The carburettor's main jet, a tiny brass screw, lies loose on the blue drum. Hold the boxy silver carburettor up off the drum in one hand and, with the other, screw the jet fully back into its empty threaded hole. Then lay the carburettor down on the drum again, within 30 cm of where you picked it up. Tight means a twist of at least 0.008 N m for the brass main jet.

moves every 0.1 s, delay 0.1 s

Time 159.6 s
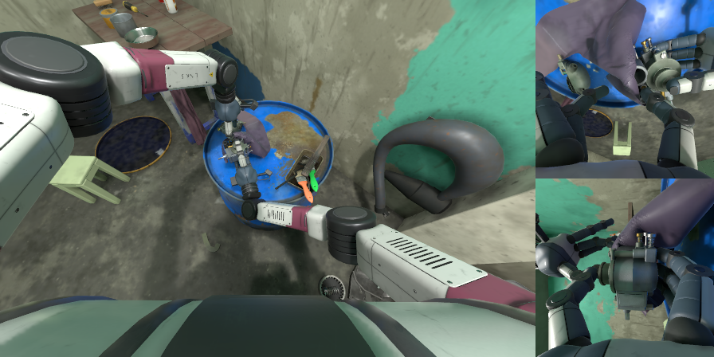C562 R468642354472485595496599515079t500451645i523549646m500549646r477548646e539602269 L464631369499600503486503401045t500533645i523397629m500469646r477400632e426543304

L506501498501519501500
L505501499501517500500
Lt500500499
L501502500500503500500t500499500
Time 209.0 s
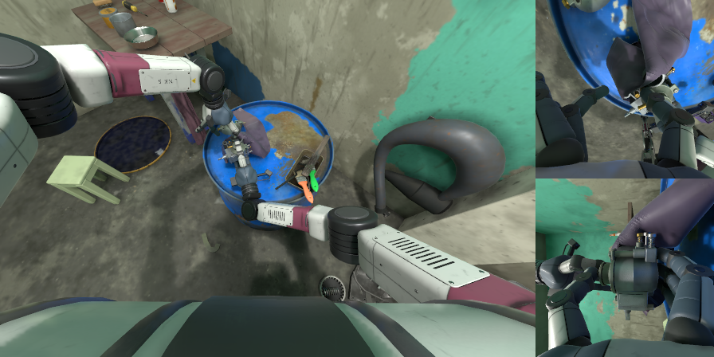C562 R468642353472485595496599515079t500452645i523549646m500549646r477549646e540602269 L456632364499600503590502458044t500532645i523397629m500469646r477400632e415541303

L502503503500518501500t500503500
L502503502500518501500
L502503502500516501500
L501503501500510501500
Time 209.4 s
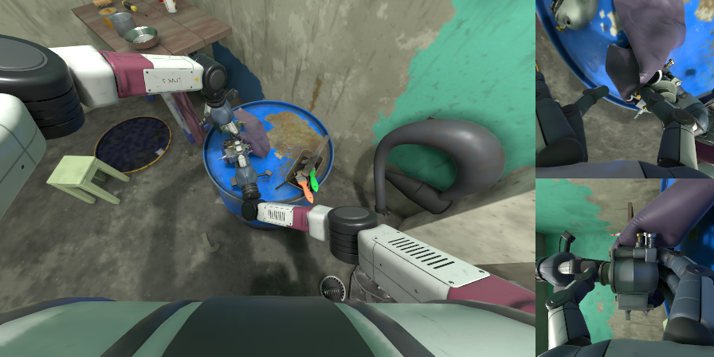C562 R468642353472485595496599515079t500452645i523549647m500549646r477549646e540602269 L457632365499600503577503436045t500532645i523397629m500469646r477400632e417542303

Ri500478498
Lt500502501
L500503498500500501500
hold
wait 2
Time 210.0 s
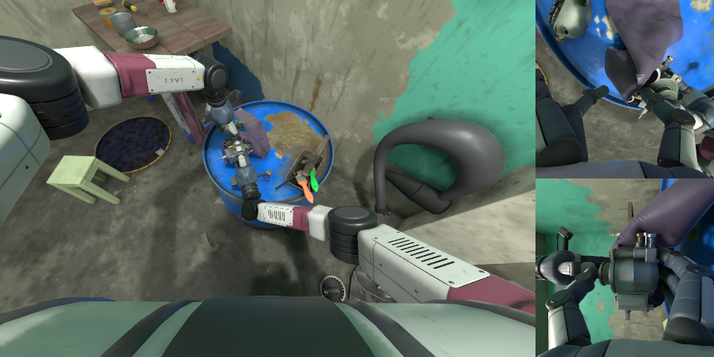C562 R468642353472485595496599515079t500452645i523549646m500549646r477549646e540602269 L457632366499600503573503432045t500532645i523397629m500469646r477400632e417542303

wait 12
Lt500502502
hold
hold
hold
hold
Lt500503500
hold
hold
hold
Lt500503500
hold
hold
hold
hold
L499504498
hold
hold
L498504498
hold
Lt500502501
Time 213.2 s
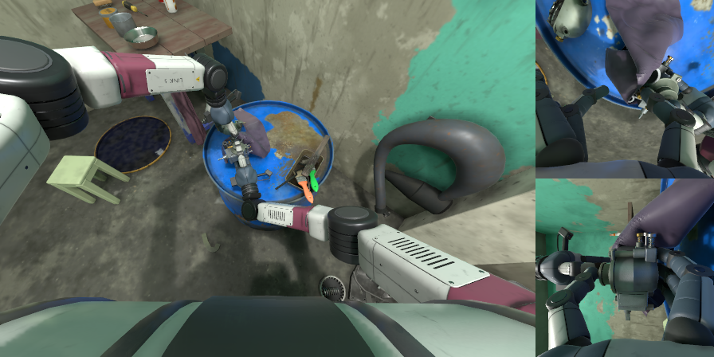C562 R468642353472485595496599515079t500452645i523549646m500549646r477549646e540602269 L457632365499600503573503432045t500533645i523397629m500469646r477400632e417542303

L498503498
hold
hold
L499504498
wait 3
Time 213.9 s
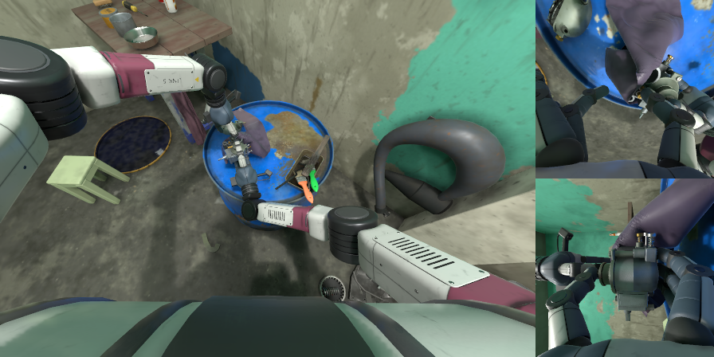C562 R468642353472485595497599515079t500452645i523549646m500549646r477549646e540602269 L457632365499600503573503432045t500532645i523397629m500469646r477400632e416542303

hold
Lt500501501
hold
hold
hold
hold
hold
hold
hold
hold
Lt500502501
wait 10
L499499499t500502500
hold
L499497499
L499495499t500501500
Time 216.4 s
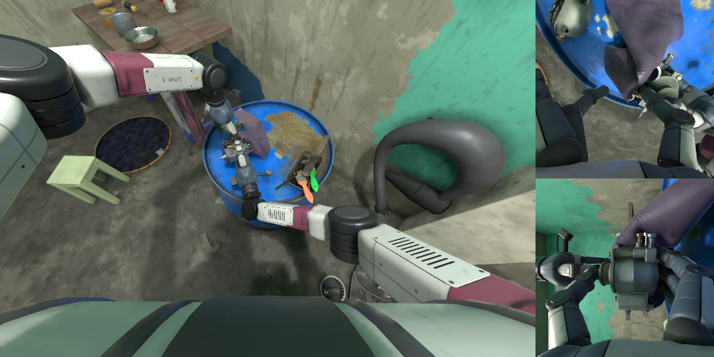C562 R468642353472484595496599515079t500452645i523549646m500549646r477548646e540602269 L457631365499600503573503432046t500533645i523397629m500469646r477400632e416542303

Ri500479498 L499492501
L500492501t500499500
Rm500480499 L500495501
L500498500
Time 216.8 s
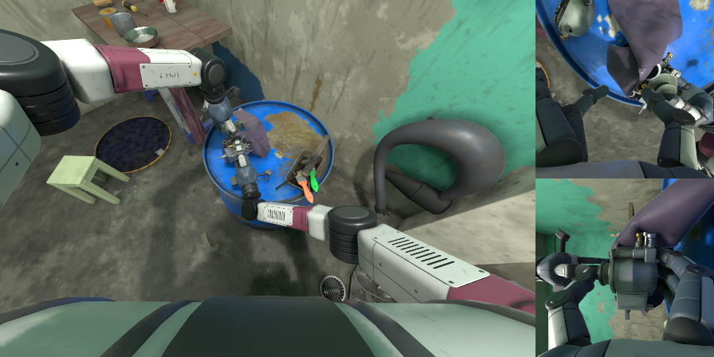C562 R468641353472484595496599515079t500451645i523549646m500548647r477548647e540602269 L456628365498600503573503432046t500533645i523397629m500469646r477400632e415540303

hold
hold
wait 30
L500501498500492500500
L499501497500484500500
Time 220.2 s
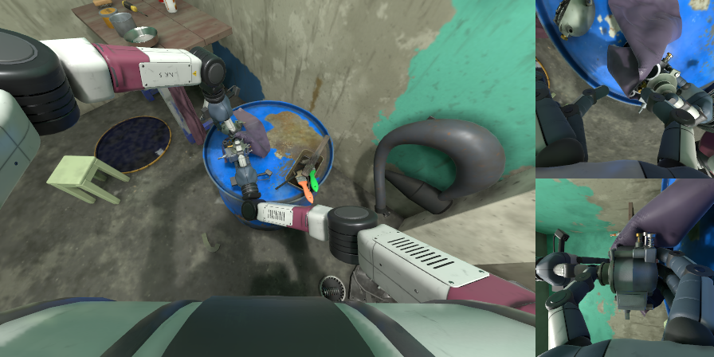C562 R468642353472484595496599515079t500451645i523549646m500548647r477548647e540602269 L456628365498600503576503435046t500533645i523397629m500469646r477400632e415540303

L499501496501481499500
L499501496501481499500
L499502496500482499500
L499502497500483500500
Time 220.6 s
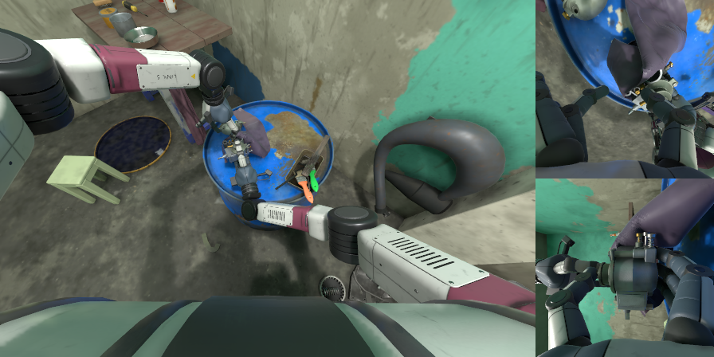C562 R468642353472484595496599515079t500451645i523549646m500548647r477548647e540602269 L456629364499600503591503459046t500533645i523397629m500469646r477400632e414539302

L499504498500488500500
Rt500528497 L499504499500494500500
hold
L500501500
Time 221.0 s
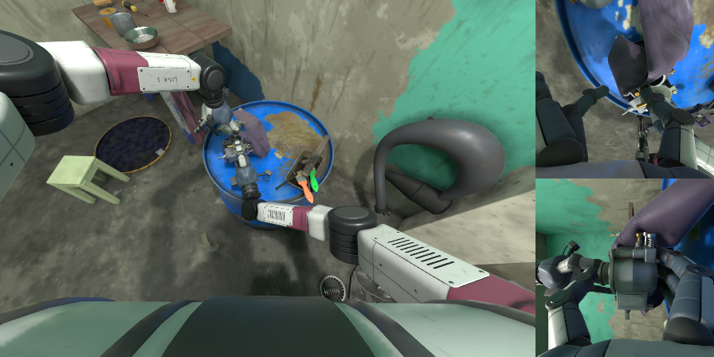C562 R468642353472484595496599515079t500451645i523549646m500548647r477548647e540602269 L456631363498600503595503470046t500533645i523397629m500469646r477400632e414540302

hold
hold
hold
Lt500499500
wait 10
Lt500500499
hold
hold
hold
Lt500500501
hold
hold
hold
hold
hold
hold
hold
hold
hold
L500501500t500501499
L500503500
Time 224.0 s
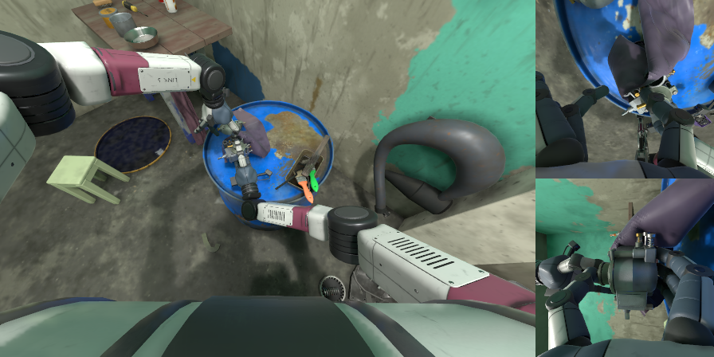C562 R468642353472484595496599515079t500451645i523548646m500548647r477548647e540602269 L456631363498600503595503470045t500532645i523397629m500469646r477400632e414540302

L500504500
L500505500
hold
L500503499t500501501
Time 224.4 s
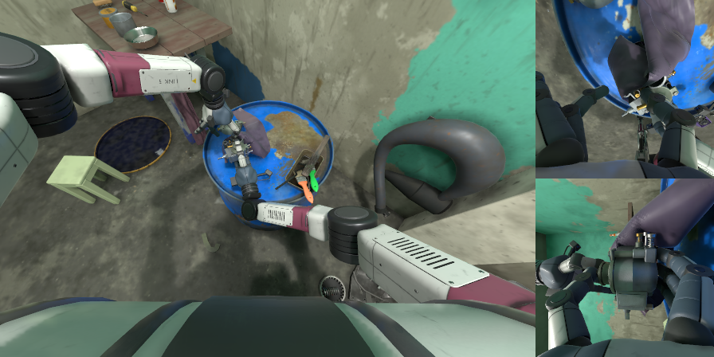C562 R468642353472485595496599515079t500451645i523549646m500548647r477548647e540602269 L456632363499600503595502470045t500532644i523397629m500469646r477400632e414541302

Rm500480498
L500503499
L500504500
Lt500501502
L499503499
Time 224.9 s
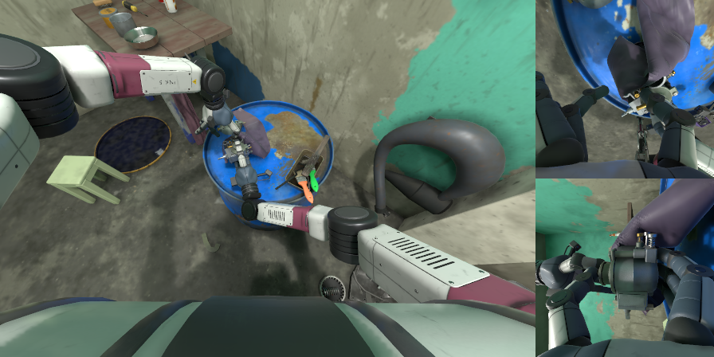C562 R468642353472485595496599514079t500452645i523550646m500549646r477549646e540602269 L456632363499600503595502470044t500532644i523397629m500469646r477400632e414541302

Ri500478499m500479499 L499503498t500502502
L499504498
L499504498
L499504497
